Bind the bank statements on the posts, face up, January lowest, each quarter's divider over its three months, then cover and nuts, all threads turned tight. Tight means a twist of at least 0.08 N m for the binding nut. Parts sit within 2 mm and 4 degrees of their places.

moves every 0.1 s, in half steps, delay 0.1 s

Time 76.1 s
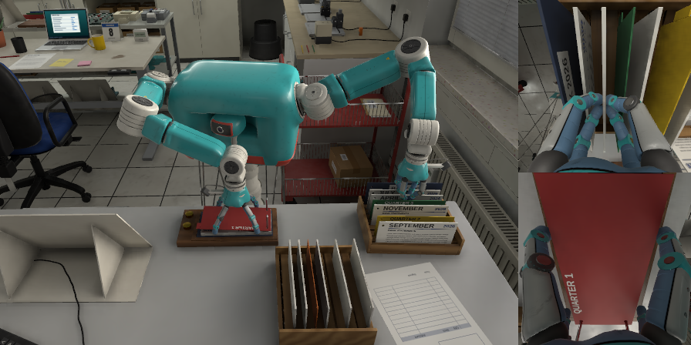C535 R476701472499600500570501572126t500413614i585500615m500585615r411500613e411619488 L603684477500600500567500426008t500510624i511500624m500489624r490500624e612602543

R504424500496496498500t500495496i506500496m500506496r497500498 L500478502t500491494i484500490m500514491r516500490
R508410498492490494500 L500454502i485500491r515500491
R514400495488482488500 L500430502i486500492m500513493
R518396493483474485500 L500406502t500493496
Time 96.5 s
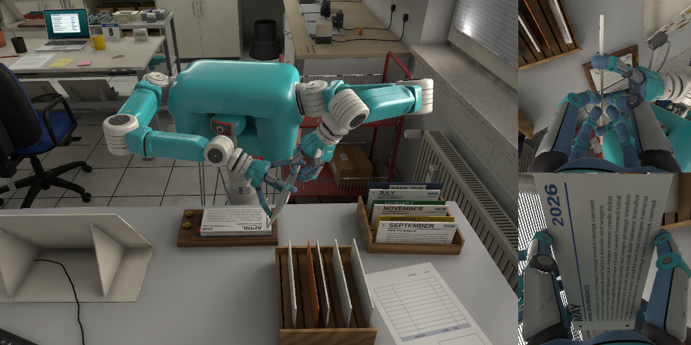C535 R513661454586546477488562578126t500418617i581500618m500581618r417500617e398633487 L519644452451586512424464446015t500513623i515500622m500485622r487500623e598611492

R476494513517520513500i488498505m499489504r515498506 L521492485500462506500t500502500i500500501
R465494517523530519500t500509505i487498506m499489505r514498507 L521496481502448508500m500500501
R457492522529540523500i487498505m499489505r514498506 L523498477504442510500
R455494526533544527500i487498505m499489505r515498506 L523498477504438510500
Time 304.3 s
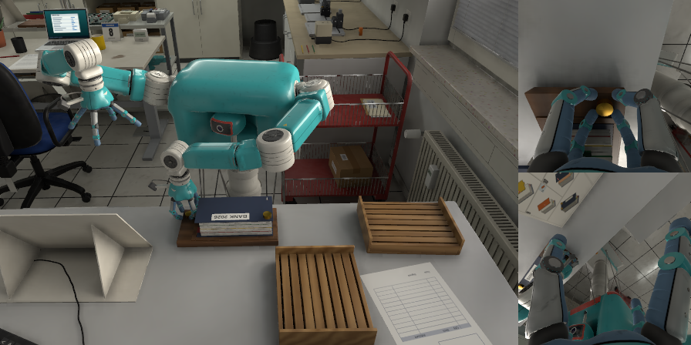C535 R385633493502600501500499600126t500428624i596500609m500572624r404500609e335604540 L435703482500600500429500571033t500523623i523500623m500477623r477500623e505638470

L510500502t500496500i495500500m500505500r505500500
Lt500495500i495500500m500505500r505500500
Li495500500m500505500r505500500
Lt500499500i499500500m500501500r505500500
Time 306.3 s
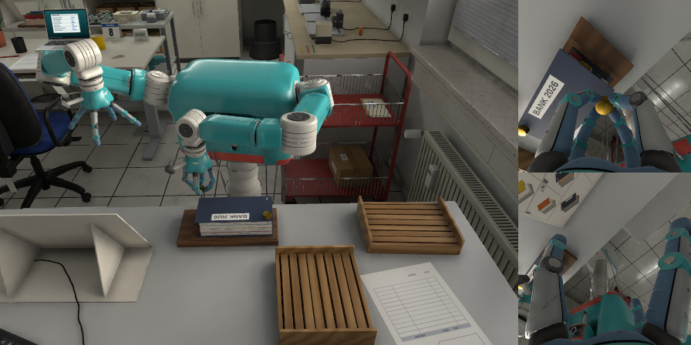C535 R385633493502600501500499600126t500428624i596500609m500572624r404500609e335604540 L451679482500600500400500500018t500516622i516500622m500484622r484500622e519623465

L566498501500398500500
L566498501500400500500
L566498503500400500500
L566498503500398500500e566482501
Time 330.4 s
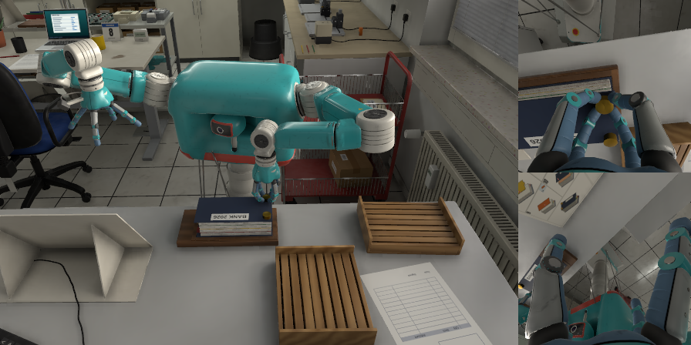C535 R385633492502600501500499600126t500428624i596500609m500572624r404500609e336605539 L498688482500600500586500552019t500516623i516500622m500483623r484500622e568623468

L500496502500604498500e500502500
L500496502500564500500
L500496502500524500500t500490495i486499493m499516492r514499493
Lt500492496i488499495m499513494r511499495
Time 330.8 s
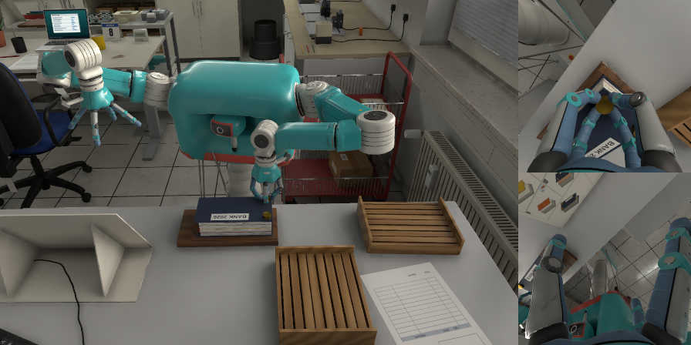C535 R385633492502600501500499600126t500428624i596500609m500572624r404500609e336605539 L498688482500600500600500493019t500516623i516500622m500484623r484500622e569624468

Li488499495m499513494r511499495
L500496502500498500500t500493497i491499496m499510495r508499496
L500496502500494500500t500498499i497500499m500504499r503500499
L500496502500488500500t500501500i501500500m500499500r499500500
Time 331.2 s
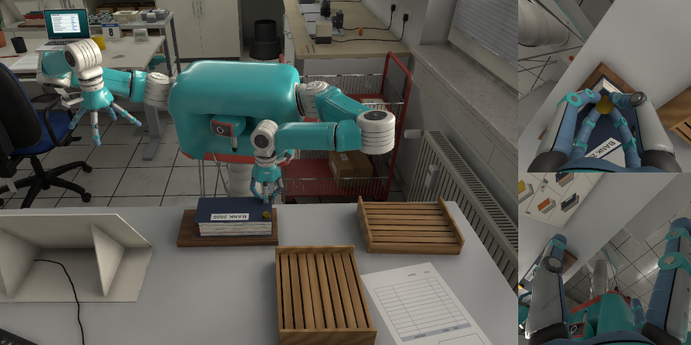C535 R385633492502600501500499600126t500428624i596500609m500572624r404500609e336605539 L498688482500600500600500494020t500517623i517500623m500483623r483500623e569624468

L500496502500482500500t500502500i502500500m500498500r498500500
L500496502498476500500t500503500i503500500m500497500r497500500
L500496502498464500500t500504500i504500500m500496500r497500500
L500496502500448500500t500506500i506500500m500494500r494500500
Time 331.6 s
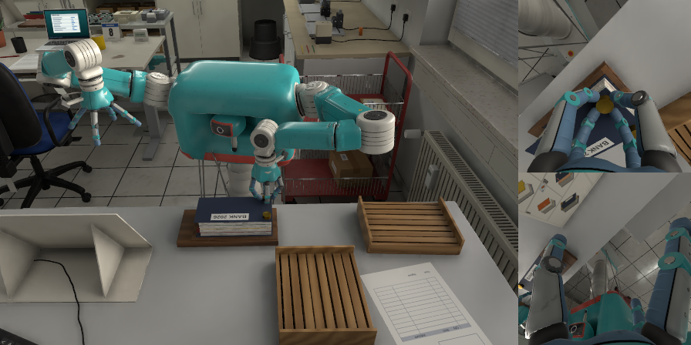C535 R385633493502600501500499600126t500428624i596500609m500572624r404500609e336605539 L498687482500600499600500510026t500520623i519500623m500481623r480500623e569624468

L500496502500424502500t500505500e500490502
L500498500500402502500i504500500m500496500
L500498502500390502500r498500500
L500496502500388502500
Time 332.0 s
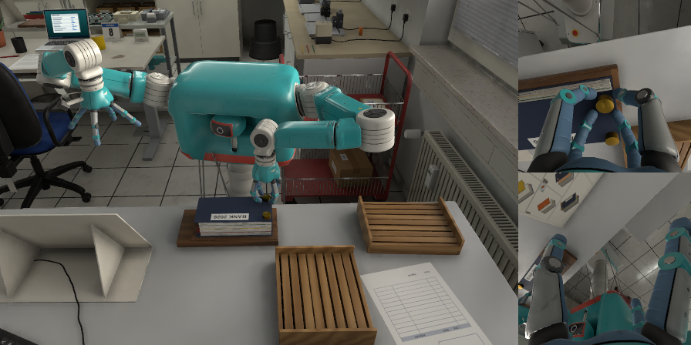C535 R385633493502600501500499600126t500428624i596500609m500572624r404500609e336606539 L498687482500600500575500566036t500525623i525500623m500475623r475500623e568622468

L500496502500388502500
L500498500500388500500e496490500
L500498500500388500500
L500498502500390502500
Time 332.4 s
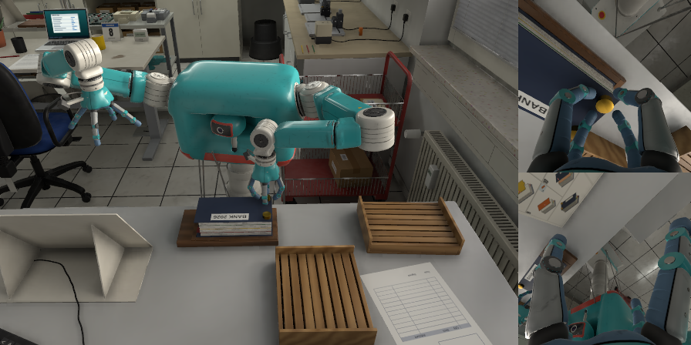C535 R385633493502600501500499600126t500428624i596500609m500572624r404500609e336606539 L498687482500600500500500600037t500525623i525500623m500475623r475500623e568622468

L502498502500390502500
L502496502498390500500
L500496502498390500500e496490500
L500498502500390502500
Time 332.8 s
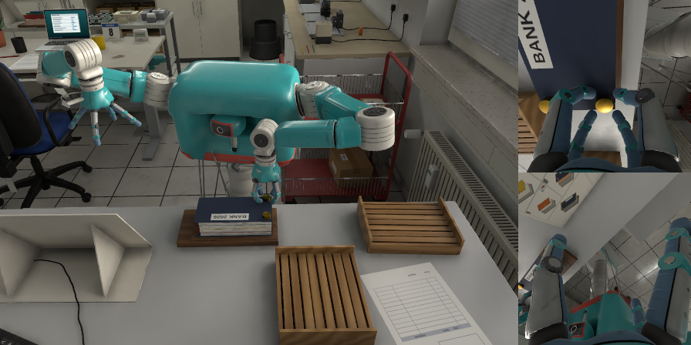C535 R385633493502600501500499600126t500428624i596500609m500572624r404500609e336606539 L498687482500600500425500567037t500525623i525500623m500475623r475500623e568621468

L500498502500388502500
L500498502500388502500
L500498500498390502500
L500498500498388502500e498490502
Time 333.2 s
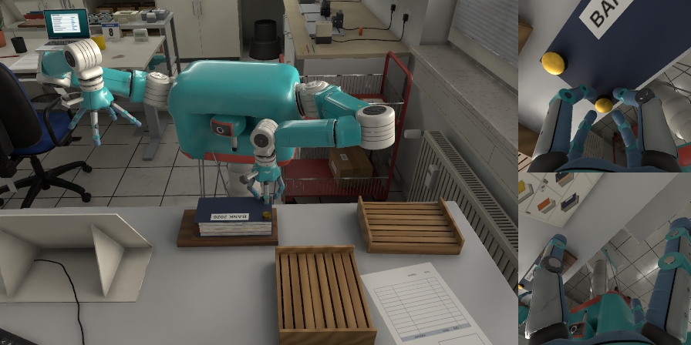C535 R385633493502600501500499600126t500428624i596500609m500572624r404500609e336605540 L498687482500600500401500489037t500525623i525500623m500475623r475500623e568621468

L500496502500388500500
L500496502500388500500
L500496502500390502500
L500498502500390502500
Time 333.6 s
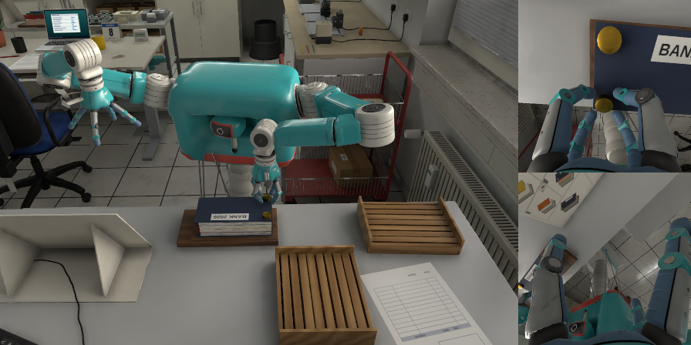C535 R385633493502600501500499600126t500428624i596500609m500572624r404500609e336606539 L498687482500600500434500425037t500525623i525500623m500475623r475500623e568619468

L500498500500388502500
L500498500500388500500e498490500
L500498502500390500500
L500498502498390502500
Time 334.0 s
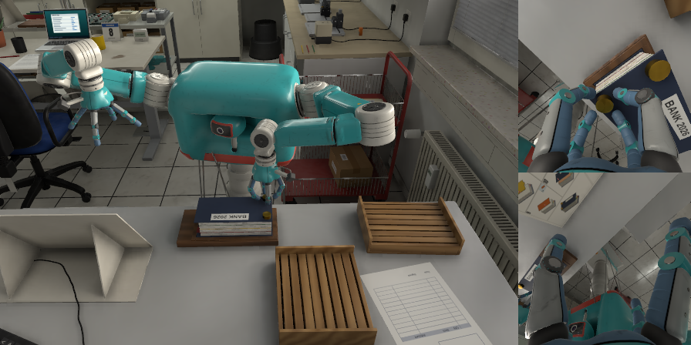C535 R385633492502600501500499600126t500428624i596500609m500572624r404500609e336606539 L498687482500600500513500401037t500525623i525500623m500475623r475500623e568618469

L500498502500388502500
L500496502500396502500
L500498502500436500500
hold
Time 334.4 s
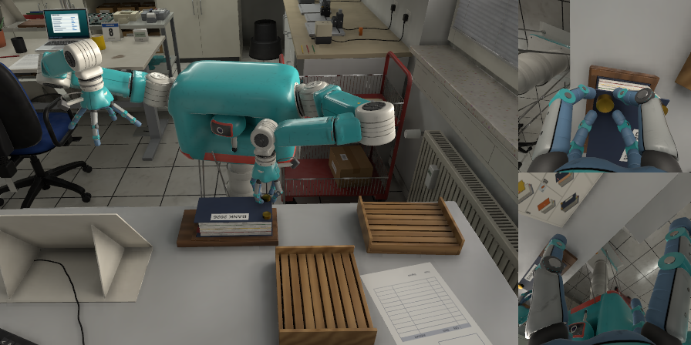C535 R385633492502600501500499600126t500428624i596500609m500572624r404500609e336606539 L498687482499600500581500442037t500525623i525500623m500475623r475500623e568618469

hold
L500496500500500500500
Lt500496500i496500500m500504500r504500500
L500498502500506500500t500495500i495500500m500505500r505500500e500494500
L502498502500512500500t500495500m500505500r505500500
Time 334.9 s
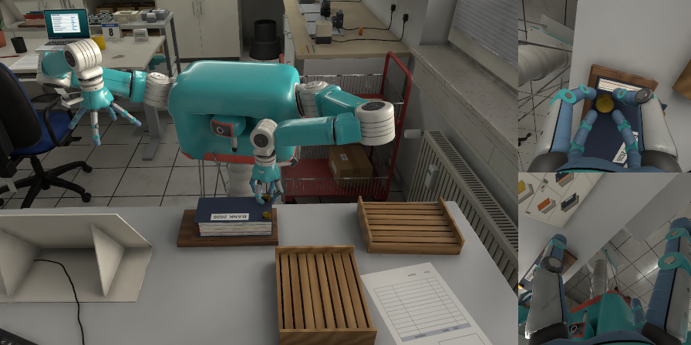C535 R385633493502600501500499600126t500428624i596500609m500572624r404500609e336606539 L498687482500600500586500449034t500523623i524500623m500476623r476500623e568618469

L500498502500518500500t500495500i495500500m500505500r505500500
L500498502500524500500t500495500i495500500m500505500r505500500
L500496500500536500500t500495500i495500500m500505500r505500500
L500496502500552500500t500500499i495500500m500505500r505500500
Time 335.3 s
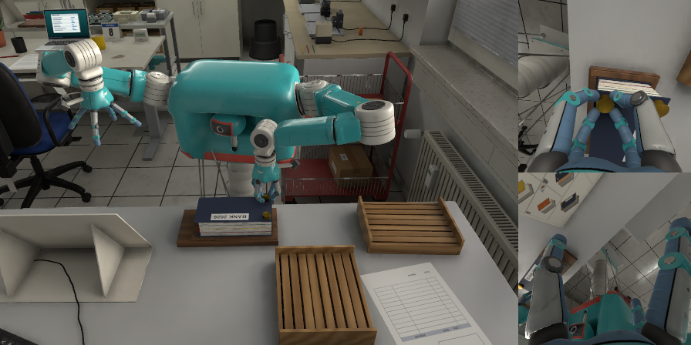C535 R385633492502600501500499600126t500428624i596500609m500572624r404500609e335605540 L498687482500600500577500436023t500518624i519500623m500482623r481500623e568617469

L500498502500576498500t500498499i498500499m500502499r502500499
L500498502500594498500t500492496i491500495m500509495r510500495
L500498502500602500500t500486494i483500491m500516491r517500491e500498502
Re500502500 L500498502500606500500t500483492i478500488m500521488r521500488
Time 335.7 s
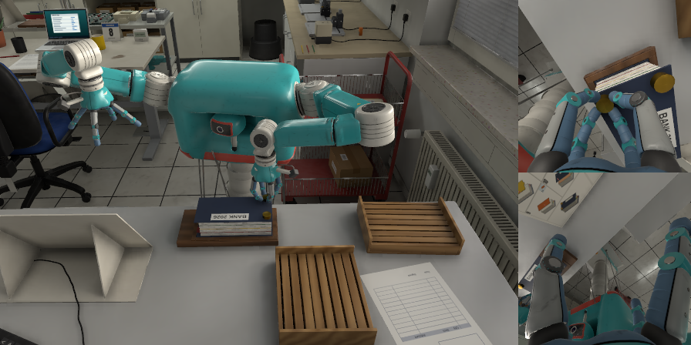C535 R385633492502600501500499600126t500428624i596500609m500572624r404500609e335605540 L498687482500600500526500404021t500517623i517500623m500484623r483500623e568619468

L500496502500606498500i479500488
L500496502500606500500t500485492i480500489
L500494502500606500500
L500494502500606500500
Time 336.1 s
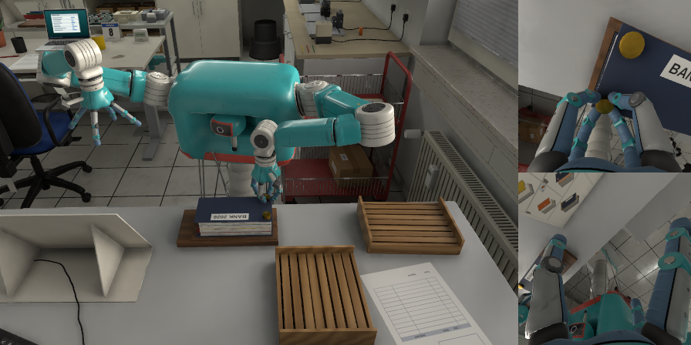C535 R385633493502600501500499600126t500428624i596500609m500572624r404500609e336605540 L498688482500600500449500414019t500516623i516500623m500484622r484500623e568619468

L500494502500606498500
L500494502500606498500
L500494502500606500500e500496502
L500494502500606500500
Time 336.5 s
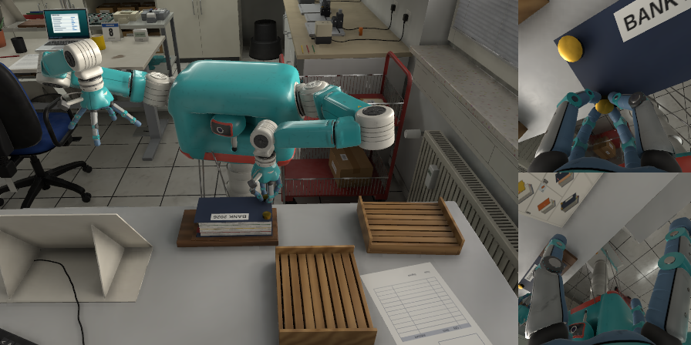C535 R385633492502600501500499600126t500428624i596500609m500572624r404500609e336605540 L498688482500600500403500477019t500516623i516500623m500484622r484500623e568621468

L500494502500606498500
L500496502500606498500
L500496502500606500500e504502500
L500494502500602500500
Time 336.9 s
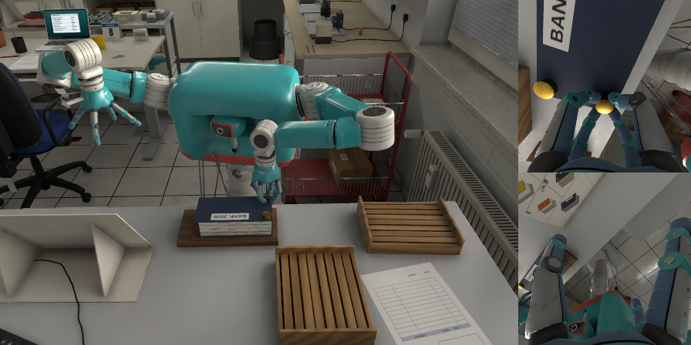C535 R385633492502600501500499600126t500428624i596500609m500572624r404500609e336606539 L498688482500600500411500545019t500516623i516500623m500484623r484500623e568621468

L500496502500586498500
L500494502500570498500
L500494502500562500500
L500496502500560500500
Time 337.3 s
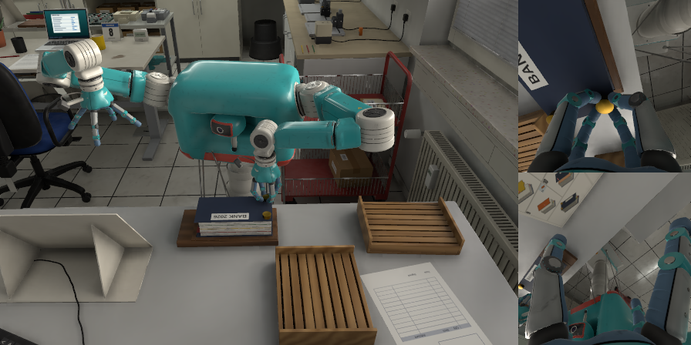C535 R385633492502600501500499600126t500428624i596500609m500572624r404500609e336605540 L498688482500600500463500593019t500516623i516500623m500484623r484500623e568622468

L500494502498560500500e500492502
Re500500500 L500494502498556500500
L500494502500544498500
R500498502 L500498502500494500500
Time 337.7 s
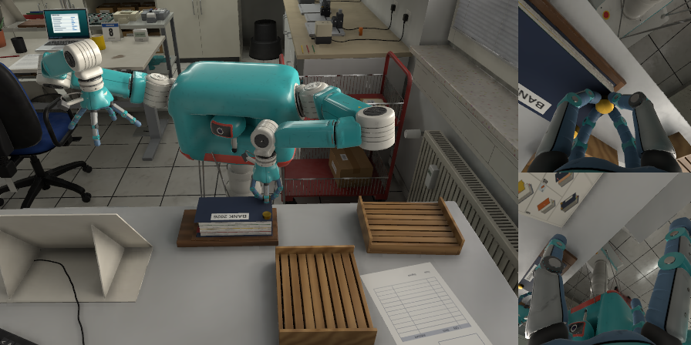C535 R385633492502600501500499600126t500428624i596500609m500572624r404500609e336606539 L498687482500600499504501600019t500516623i516500623m500484623r484500623e568621468

hold
hold
hold
hold
L500496502500506500500
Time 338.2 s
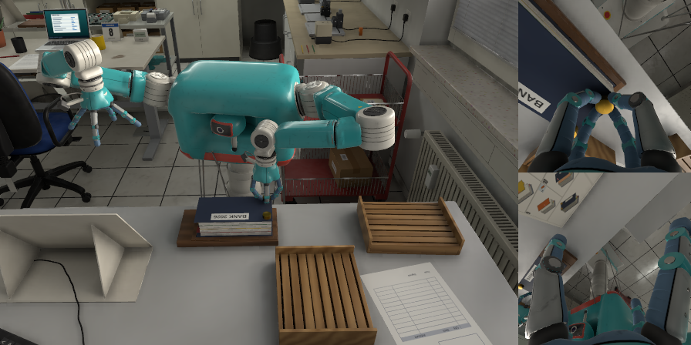C535 R385633492502600501500499600126t500428624i596500609m500572624r404500609e335605540 L498688482500600500497500600019t500516623i516500623m500484623r484500623e568621468

L500496502500512500500
L500498502500514500500
L500498502500498500500
hold
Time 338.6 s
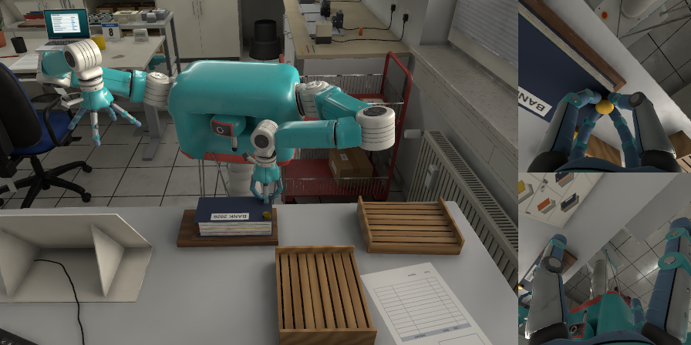C535 R385633492502600501500499600126t500428624i596500609m500572624r404500609e335605540 L498688482500600500503500600019t500516623i516500623m500483623r484500623e568621468

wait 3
Lt500489495i484500492m500517491r517500491
Lt500496498i494500497m500507497r507500497
L500496502t500501500i501500500m500499500r499500500
Lt500502500i502500500m500498500r498500500
Lt500503500i503500500m500497500r497500500
Lt500504500i504500500m500497500r496500500
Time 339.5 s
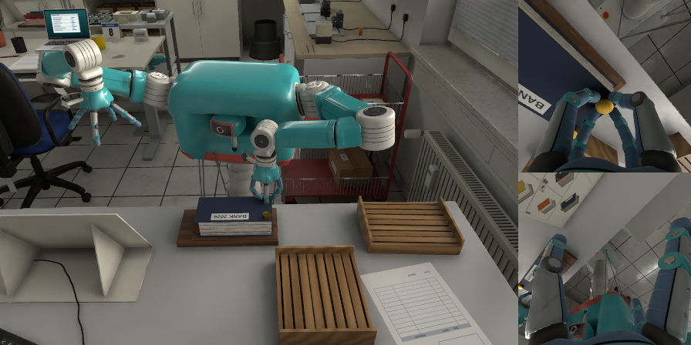C535 R385633492502600501500499600126t500428624i596500609m500572624r404500609e335605540 L498688482500600500500500600023t500518623i518500623m500481623r482500623e568621468

Lt500511500i511500500m500489500r489500500
Lt500513500i513500500m500487500r487500500
Li511500500
hold
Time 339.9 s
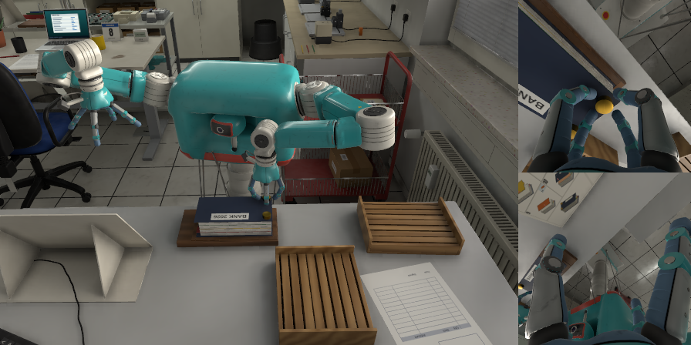C535 R385633492502600501500499600126t500428624i596500609m500572624r404500609e335605540 L498688482500600500500500600036t500525623i524500623m500475623r475500623e568621468

Lt500502500r497500500
hold
hold
L500490502
L500480502
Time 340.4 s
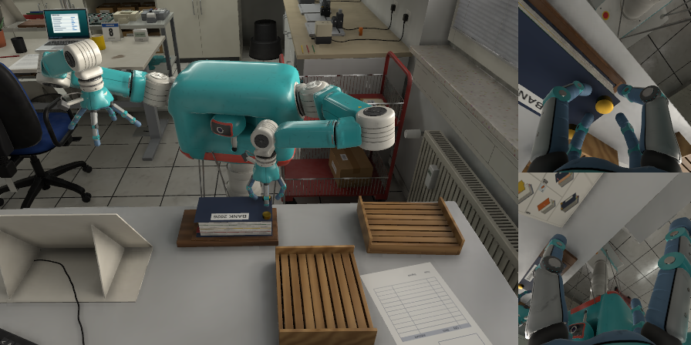C535 R385633492502600501500499600126t500428624i596500609m500572624r404500609e335605540 L498688482500600500501500600052t500533623i533500623m500467623r467500623e568621468

L502464502
L506450500
L514442495
L526438491
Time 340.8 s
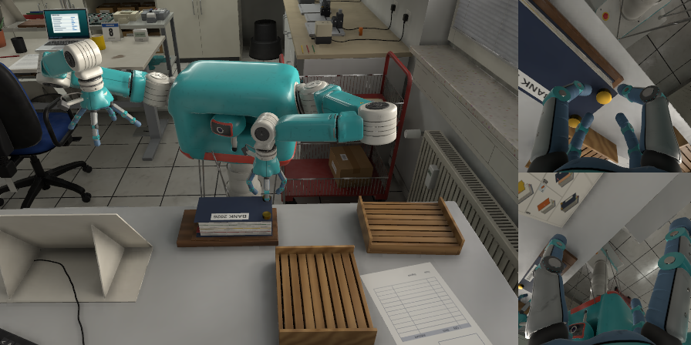C535 R385633492502600501500499600126t500428624i596500609m500572624r404500609e335605540 L499681482500600500500500600052t500533623i533500623m500467623r467500623e570617469

L541434486
L551428482
L557424480e556466550
L557424480e552466552
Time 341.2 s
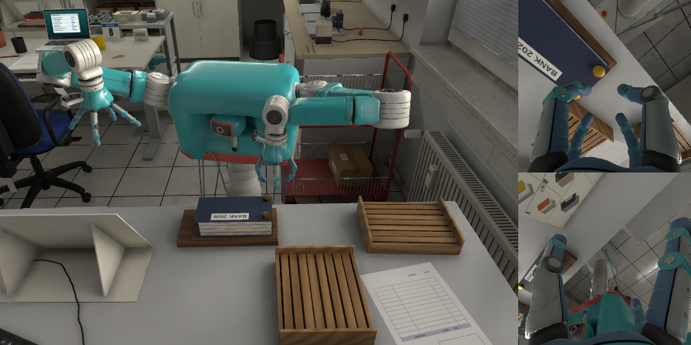C535 R385633492502600501500499600126t500428624i596500609m500572624r404500609e335605540 L507666478499600500500500600052t500533623i533500623m500467623r467500623e580611477

L549434482
L539446486
L526464491
L514480495
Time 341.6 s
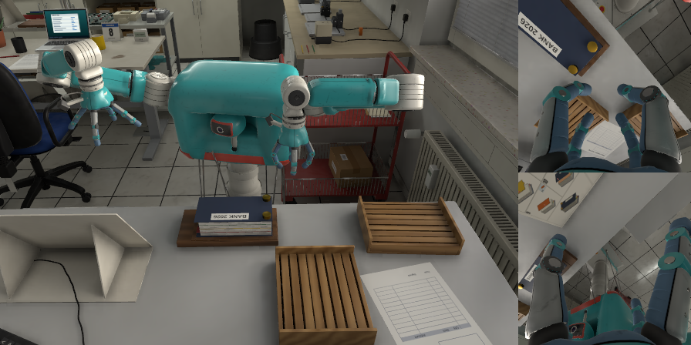C535 R385633493502600501500499600126t500428624i596500609m500572624r404500609e335605540 L518652474500600500500500600052t500533623i533500623m500467623r467500623e589605486

hold
hold
hold
hold
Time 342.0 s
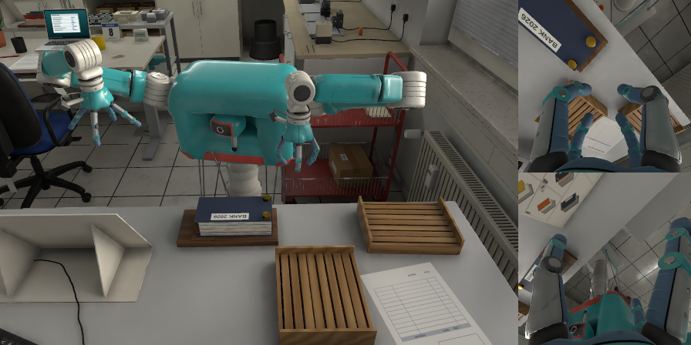C535 R385633493502600501500499600126t500428624i596500609m500572624r404500609e335605540 L520650473500600500500500600052t500533623i533500623m500467623r467500623e590605487

hold
hold
hold
hold
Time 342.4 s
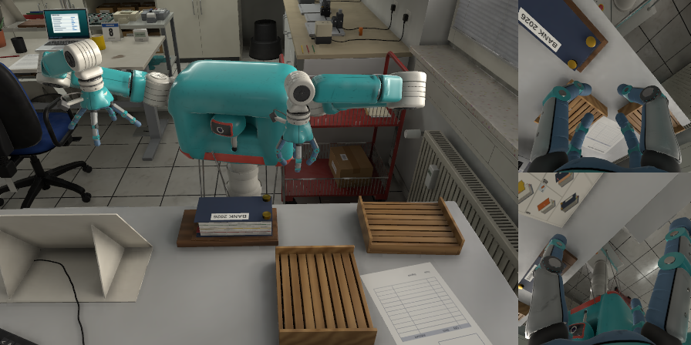C535 R385633493502600501500499600126t500428624i596500609m500572624r404500609e335605540 L520650473500600500500500600052t500533623i533500623m500467623r467500623e590605487

hold
hold
hold
hold
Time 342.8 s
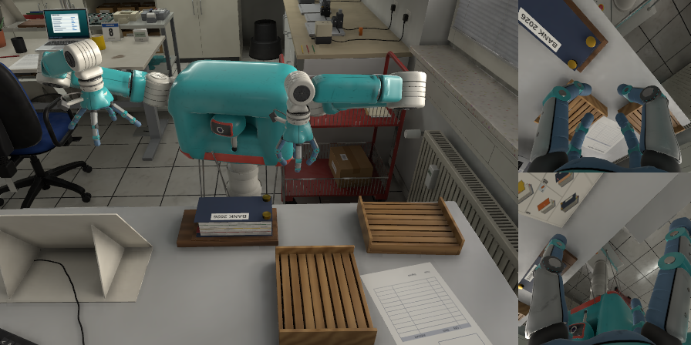C535 R385633493502600501500499600126t500428624i596500609m500572624r404500609e335605540 L520650473500600500500500600052t500533623i533500623m500467623r467500623e590605487

done
